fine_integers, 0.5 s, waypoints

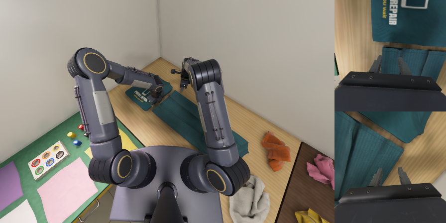R 620 -75 885, 6 9 -99, 99 -9 6, 44. L 487 110 866, 9 11 -99, 77 -64 0, 46. Base. Head 3 60. Camera 41 4 1544, 49 3 -87, 5 -100 0
62014,-7545,88537,-22987,-21059,-1656,4418,48737,11013,86627,-27873,-13039,-1950,4593,0,0,0,512,10524

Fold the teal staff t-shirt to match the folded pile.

67127,-3893,82290,-27816,-13008,-1930,4418,47947,11959,82376,-27882,-13037,-1945,4593,-4,-2,2,542,10516
